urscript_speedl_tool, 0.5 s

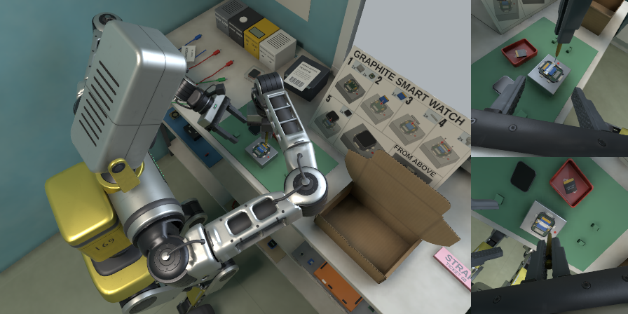R 46 885 589, 0 100 0, 100 0 -5, 8. L -37 913 628, 73 61 -29, -37 0 -93, 70. Base. Camera 1017, -4 86 50, 100 5 0

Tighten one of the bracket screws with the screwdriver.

speedl(in_tool([0.000, 0.000, 0.012, 0.00, 0.00, 0.00]), a=5) # right
rq_move(255) # right
speedl(in_tool([0.000, 0.000, 0.000, 0.00, 0.00, 0.00]), a=5) # left
rq_move(92) # left
set_base([0.000, 0.000, 0.000])
